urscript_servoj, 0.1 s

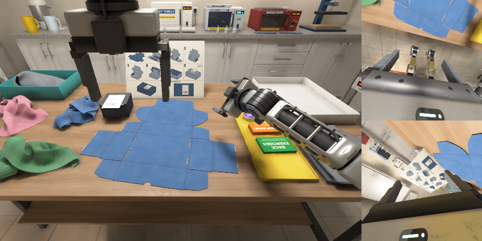R joints 56 33 -55 83 22 -41 -10, 692 -160 967, 91 21 -37, -42 55 -72, 110. L joints 126 28 -97 96 -58 97 -112, 394 87 1132, 0 0 -100, 0 -100 0, 110. Torso joints 383. Base. Camera 127 0 1271, 80 0 -59, 0 -100 0
servoj([0.9852, 0.5751, -0.9583, 1.4568, 0.3805, -0.7143, -0.1687]) # right
rq_move(0) # right
servoj([2.1968, 0.4901, -1.6878, 1.6753, -1.0045, 1.6951, -1.9525]) # left
rq_move(0) # left
set_torso([0.383])
set_base([0.000, 0.000, 0.0000])

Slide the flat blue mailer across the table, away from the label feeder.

servoj([1.0451, 0.5176, -1.0045, 1.4012, 0.4655, -0.8973, 0.0954]) # right
servoj([2.1975, 0.4905, -1.6872, 1.6745, -1.0034, 1.6962, -1.9527]) # left
set_base([0.000, 0.000, 0.0002])
